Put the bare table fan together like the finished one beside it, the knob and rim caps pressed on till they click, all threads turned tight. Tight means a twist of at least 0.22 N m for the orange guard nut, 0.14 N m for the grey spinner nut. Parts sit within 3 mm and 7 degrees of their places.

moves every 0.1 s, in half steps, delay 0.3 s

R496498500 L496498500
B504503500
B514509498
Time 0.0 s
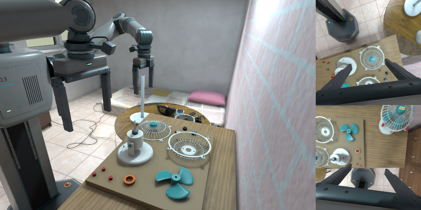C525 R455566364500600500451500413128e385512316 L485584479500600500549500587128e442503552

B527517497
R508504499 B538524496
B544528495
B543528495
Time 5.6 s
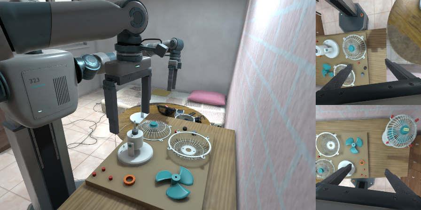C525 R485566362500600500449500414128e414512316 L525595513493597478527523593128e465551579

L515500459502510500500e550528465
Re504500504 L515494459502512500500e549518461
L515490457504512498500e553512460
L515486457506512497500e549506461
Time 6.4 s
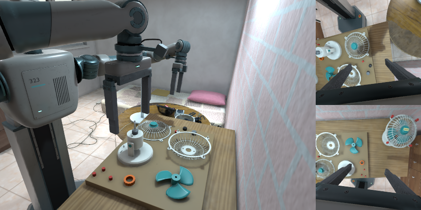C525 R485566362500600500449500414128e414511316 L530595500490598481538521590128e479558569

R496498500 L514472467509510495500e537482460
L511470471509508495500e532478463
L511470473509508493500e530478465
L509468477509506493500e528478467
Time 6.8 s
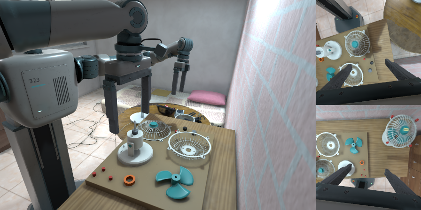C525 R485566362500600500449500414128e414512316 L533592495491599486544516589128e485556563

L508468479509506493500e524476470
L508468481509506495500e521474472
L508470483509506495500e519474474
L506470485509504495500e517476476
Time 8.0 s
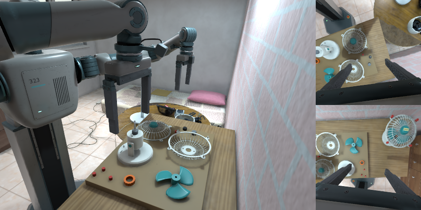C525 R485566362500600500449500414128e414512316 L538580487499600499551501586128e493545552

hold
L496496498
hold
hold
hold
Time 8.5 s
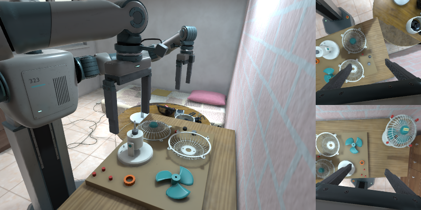C525 R485566362500600500449500414128e414512316 L538579487500600500551501586128e494545552

hold
hold
L494496499
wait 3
L498510498502500500460
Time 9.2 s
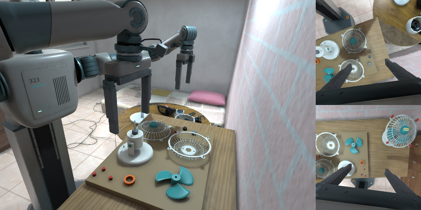C525 R485566362500600500449500414128e414512316 L538579487499600500551501586128e494544552

L502528496502500500460
L509554495504500502460
L513578493503500506460
L519604490505500509460
L523624489507500511486e521534474
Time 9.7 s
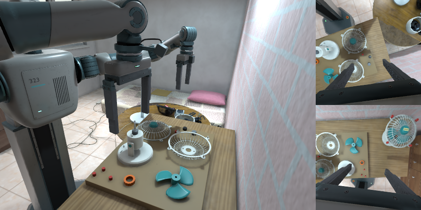C525 R485566362500600500449500414128e414512316 L538581486499600500551500586086e494546551

L525636489509500513500e524534468
L525640489511500513500
L525642491511500513500
L521640490509500513500
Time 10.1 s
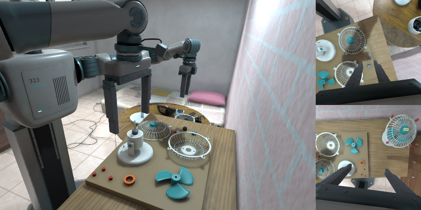C525 R485566362500600500449500414128e414512316 L542598485494600504551500586042e497551548

L519628494507500511500
L513608495505500507500
L506582497
L502558498502500500500
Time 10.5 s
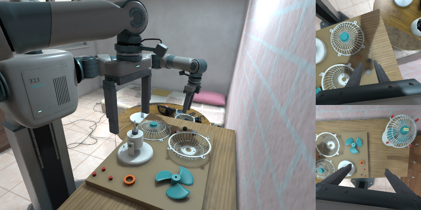C525 R485566362500600500449500414128e414512316 L546622483485598509551500586042e501558541

L498536500
L496520500
hold
hold
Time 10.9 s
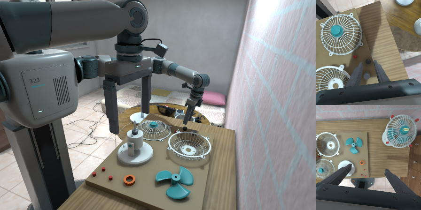C525 R485566362500600500449500414128e414512316 L548636483482598511552499586042e502563539

L498498500
hold
hold
hold
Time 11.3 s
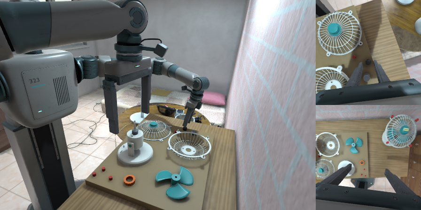C525 R485566362500600500449500414128e414512316 L548638483483598511551499586042e502563539

L492514501e502498496
L488530503e502506496
L487540505
L487540505
L492530503
L492520501
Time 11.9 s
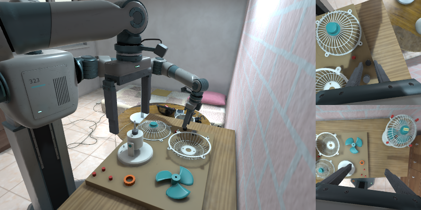C525 R485566362500600500449500414128e414512316 L546641483483598511551499586042e502564539

hold
L496502500
hold
hold
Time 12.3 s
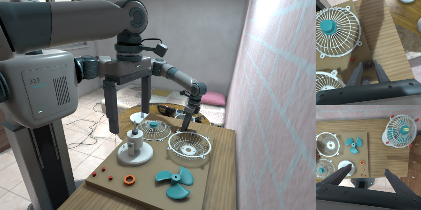C525 R485566362500600500449500414128e414512316 L546646484483598511551499586042e502565540

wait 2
L498496500500500500460
L498496500500500500460
L498496500500500500475
hold
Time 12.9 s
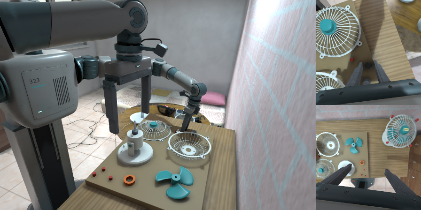C525 R485566362500600500449500414128e414512316 L546646484483598511551499586025e502565540

L498490498
L500476496
L489458489
L468440476
L436432462500498500500
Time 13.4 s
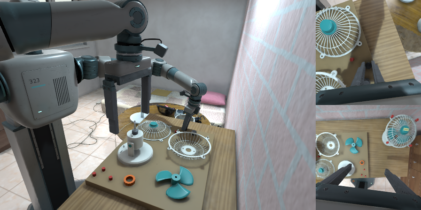C525 R485566362500600500449500414128e414512316 L546645484482598511551500586024e502565540

L403436449500496500500
L378444442500494502500
L362456436500494502500e497488506
L354464435500494502500e502490496
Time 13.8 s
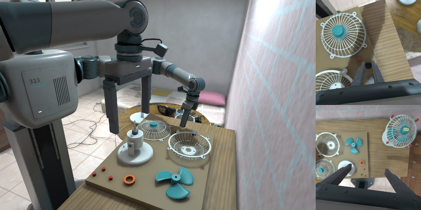C525 R485566362500600500449500414128e414512316 L538636479483598511551499586024e501562541

L352468435500494502500e507486489
L350470435500492504500
L350470435500492504500
L350472435500492504500
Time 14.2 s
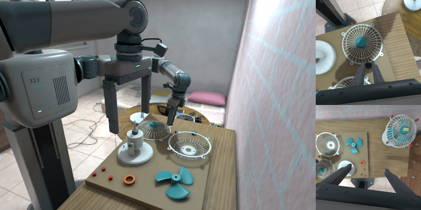C525 R485566362500600500449500414128e414512316 L516629468484598510548499588024e501560542

L351472433500492502500
L351472433500492502500
L351472433500492502500
L351472433500492502500e542488400
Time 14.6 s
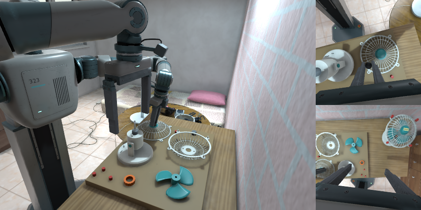C525 R485566362500600500449500414128e414512316 L493625458483598510544499590024e504559536

L351472431500492504500e538484380
L364472422500492504500e538482359
L383470410500492504500e532478345
L432476410500494502500
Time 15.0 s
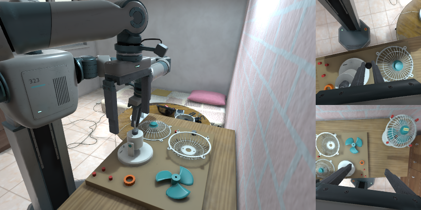C525 R485566362500600500449500414128e414512317 L470621447483598509540499592024e510557521

L495486423500494502500
L541500444
L554514466
L542522481
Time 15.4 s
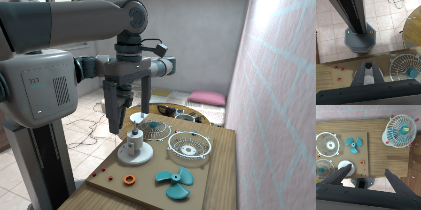C525 R485567362500600500449500414128e414512317 L457617434481598509537499593024e514554500

L523524491
L509520495
hold
L498506500
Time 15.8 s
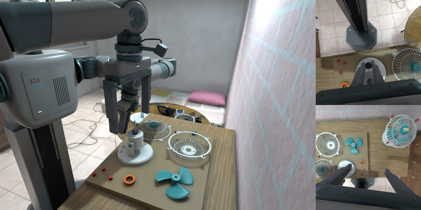C525 R485566362500600500449500414128e414512317 L464620429480598508536500593024e514556500

hold
hold
hold
hold
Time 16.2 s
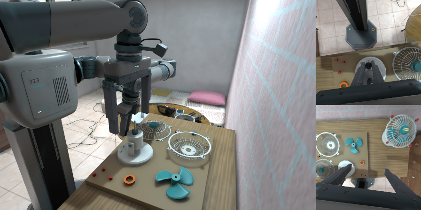C525 R485566362500600500449500414128e414512317 L465622429481598508536500593024e514557500

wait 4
L490502501
L485506504
L483522504
L487538505
L494556503
L496566502
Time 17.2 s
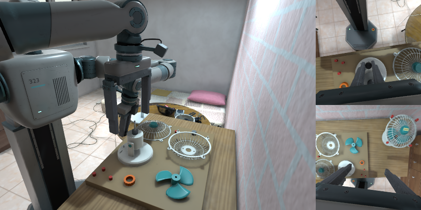C525 R485566362500600500449500414128e414512317 L463623430481598508536500593024e514558500

L498562500
L498552500
L491546505
L489550507
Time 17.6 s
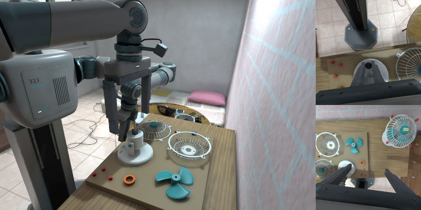C525 R485566362500600500449500414128e414512317 L463632429483598506535500594024e514564500

L485554508
L483560512
L478564514
R500500500 L500500500500500500500
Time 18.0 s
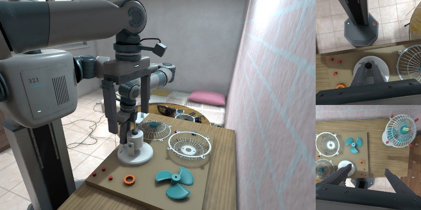C525 R485566362500600500449500414128e414512316 L465633428488599503535501594024e514564500

hold
hold
hold
hold
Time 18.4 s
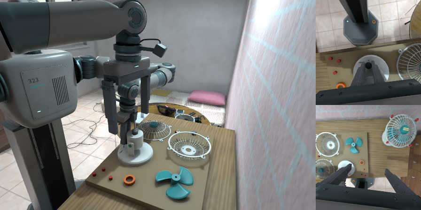C525 R485567362500600500449500414128e414513316 L466633428490599502535502594024e514564500

R498498500 L498486500
L498472500502498502500
L483454504502490502500
L465448504502476502500
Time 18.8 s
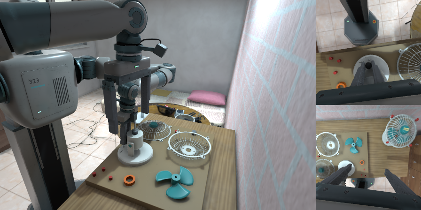C525 R485566362500600500449500414128e414512317 L465633428489599502535502594024e514564500

L447472484502456504500
L440508457503434508500
L448538428505420513500
L464554411503414512500
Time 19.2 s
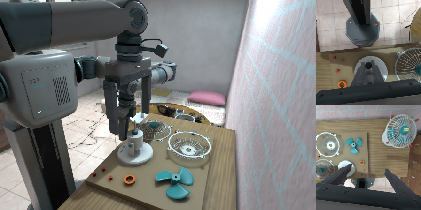C525 R485567362500600500449500414128e414512317 L462626428488599502524502597024e514560499

L476560411501420512500
L481560419499432510500
L485554438497454506500e494546467
R496498502 L489548458498472502500e493536473
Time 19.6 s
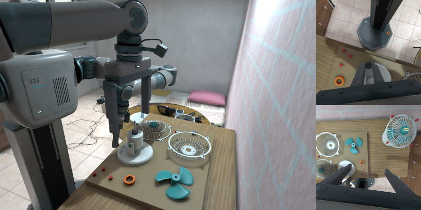C525 R485567362500600500449500414128e414512317 L455633416481598497480499598024e514568488

L491536477
L493526487
L494516495
L496512500
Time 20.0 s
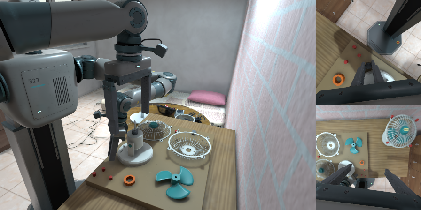C525 R485567362500600500449500414128e414512316 L453642407480598492460499592024e513574483

L496510500
L498510500
L498510500
L498508500
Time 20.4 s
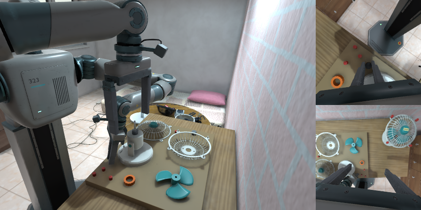C525 R485567362500600500449500414128e414512316 L453644407480598492459499591024e513576482

hold
hold
hold
hold
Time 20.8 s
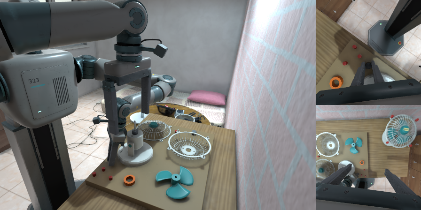C525 R485567362500600500449500414128e414512316 L453646406480598492459499591024e513577482

hold
hold
hold
L500500502
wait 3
L500500502500498500512
hold
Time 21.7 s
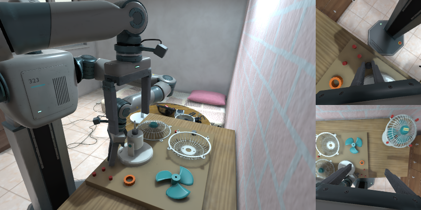C525 R485567362500600500449500414128e414512316 L453646407480598492459499591024e513577482

hold
L498498500500500498500
L500496502505500491500
L500496502508502481500
L502498502513502471500
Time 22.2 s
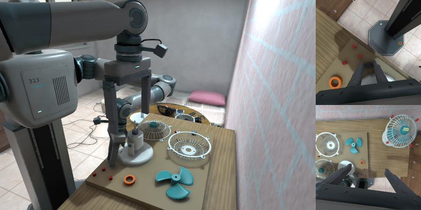C525 R485567362500600500449500414128e414512316 L453646407480598492459499591036e513577483

L502498502514500467500
L502498502511500475500
L502498502
hold
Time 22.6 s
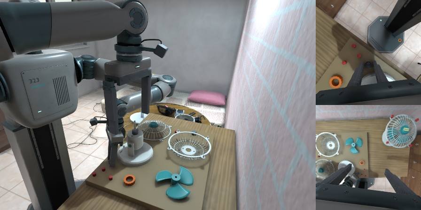C525 R485567362500600500449500414128e414512316 L453646407490599497459499591036e512574473

hold
hold
hold
hold
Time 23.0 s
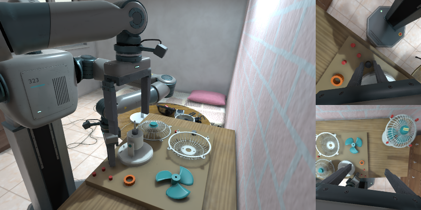C525 R485567362500600500449500414128e414512316 L454646407499600500459499591036e512573469

L498498500500500500464
hold
hold
hold
L498492502
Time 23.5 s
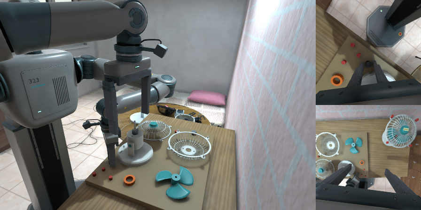C525 R485567362500600500449500414128e414512316 L454646407499600500459499591024e512573469

L498480502
L499460506500504498500
L504438515500510500500
L511422527500526500500
L517416544500550500500
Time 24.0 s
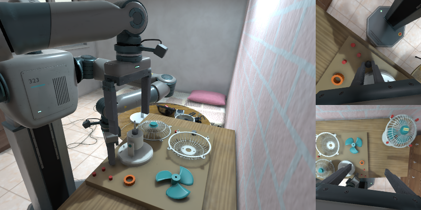C525 R485567362500600500449500414128e414512316 L454644407499600500459499591024e512571469

L523418559500572500500e512428568
L528424570500586500500
L528432572500586500500
L528440572502578500500
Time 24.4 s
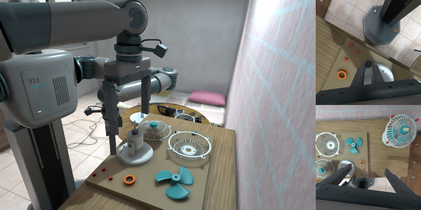C525 R485567362500600500449500414128e414512316 L457631413499600500481500598024e514562476

L525456565502562500500
L520474555502542500500
L514492540
L507504523500510500500
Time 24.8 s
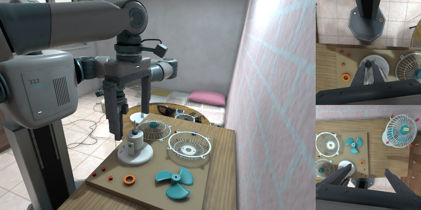C525 R485567362500600500449500414128e414512317 L462621425499600500525500597024e515553490

L503510510
hold
L498506502
hold
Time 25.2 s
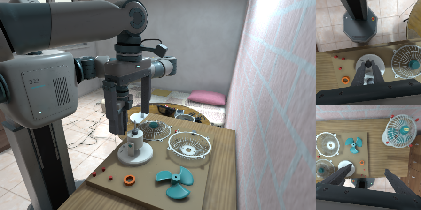C525 R485567362500600500449500414128e414512317 L464621430499600500535500594024e514554497

L496500500
hold
hold
L498498500
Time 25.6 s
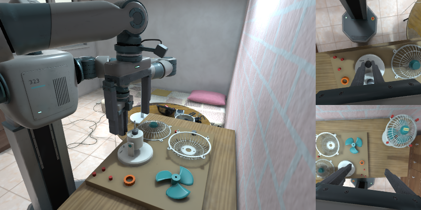C525 R485567362500600500449500414128e414512317 L464622430499600500535500594024e514554498

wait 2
L498520500
L498540498
L498562498
L498568498
L498564500
L498552502
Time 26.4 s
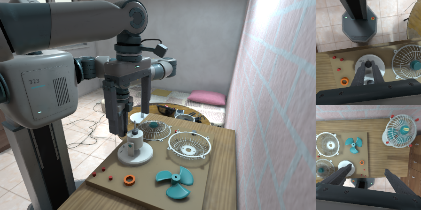C525 R485567362500600500449500414128e414512317 L464625430499600501535500594024e515558497

L498536502
L498526500
L498522500
L496520500
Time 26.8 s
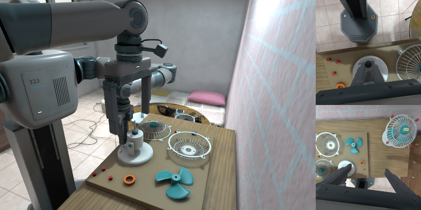C525 R485567362500600500449500414128e414512317 L464636430499600501535500594024e514565498

L496518500
L498516500
L498516500
L498520500
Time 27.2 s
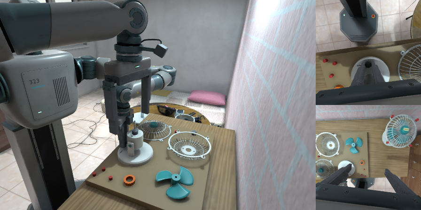C525 R485567362500600500449500414128e414512317 L464640430499600500535500594024e514568498

hold
hold
L498512500
L498506502
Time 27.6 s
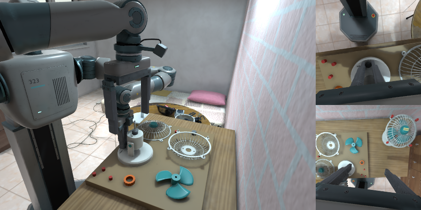C525 R485566362500600500449500414128e414512317 L464640430499600500535500594024e514569498

L498506502500500500500e498498498
hold
hold
hold
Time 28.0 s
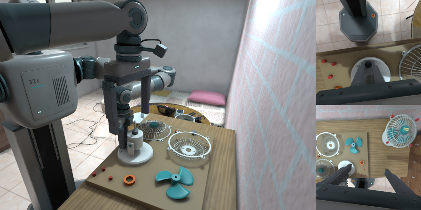C525 R485567362500600500449500414128e414512317 L464640430499600500535500594024e514568498

hold
L498502500500500500512
L498500500
L498496500
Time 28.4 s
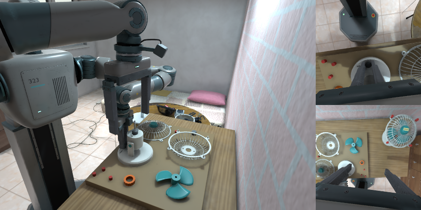C525 R485567362500600500449500414128e414512316 L464640430499600500535500594024e514568497

L498492502
L496482502
L496472502
L496470500
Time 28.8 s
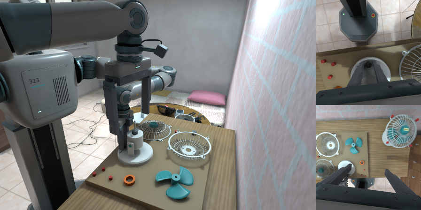C525 R485567362500600500449500414128e414512316 L464641429499600500535500594036e514568497

L498474502
L501484512
L507492525
L509498531
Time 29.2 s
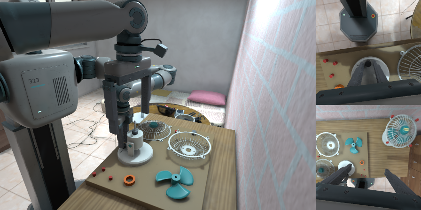C525 R485567362500600500449500414128e414512316 L464637430499600500535500594036e514565497

L509502531
L506506521
L503512510
L500518504
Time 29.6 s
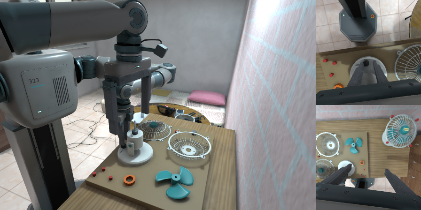C525 R485567362500600500449500414128e414512316 L465636433499600500535500594036e514564503

L498524500
L498522500
L498526500
L498528502
